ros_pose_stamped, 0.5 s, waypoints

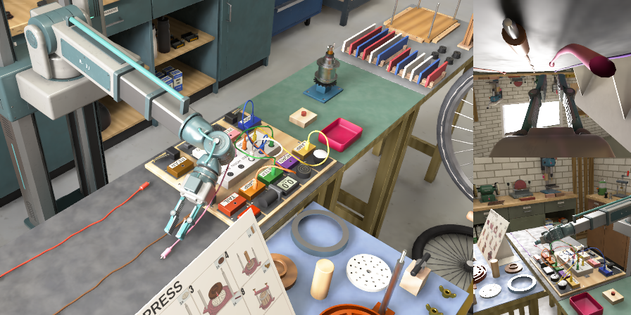R 737 -182 45, 19 -85 -50, 98 22 0, 20. Camera 1369 -743 960, -49 60 -63, 75 66 5
pose: {position: {x: 0.7367, y: -0.1817, z: 0.0449}, orientation: {x: 0.542, y: 0.675, z: -0.312, w: 0.390}}
gripper: {position: 0.0200}

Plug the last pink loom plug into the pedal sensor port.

pose: {position: {x: 0.7414, y: -0.2015, z: 0.0167}, orientation: {x: 0.545, y: 0.658, z: -0.330, w: 0.402}}
